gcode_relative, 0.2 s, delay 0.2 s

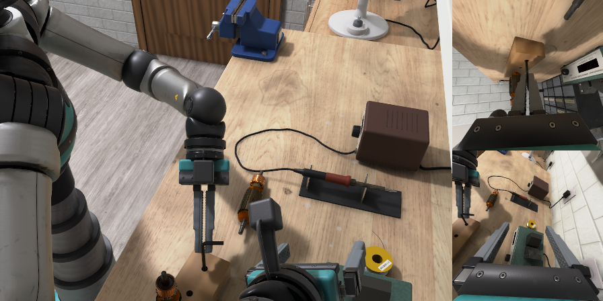R 304 -459 1112, 66 49 -57, 73 -58 36, 80. L 215 -296 964, -34 -71 -62, 90 -44 0, 4. Camera 80 -678 1560, 30 66 -69, 91 -43 -1

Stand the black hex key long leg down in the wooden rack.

T2 G91 G1 X0.3 Y0.0 Z-1.6 A0.0 B0.0 C0.0 S0.4
